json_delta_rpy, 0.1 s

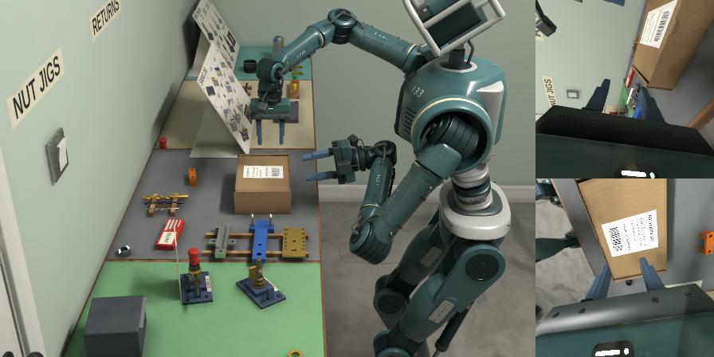R 509 -93 160, 0 -1 -100, 99 12 0, 50. L 391 31 139, 98 12 -18, -17 -2 -98, 50. Base. Camera 265 1689 985, 13 -88 -47, -99 -13 -2

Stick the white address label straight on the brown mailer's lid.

{"right": {"position": {"x": -0.4, "y": -5.4, "z": 8.9}}}
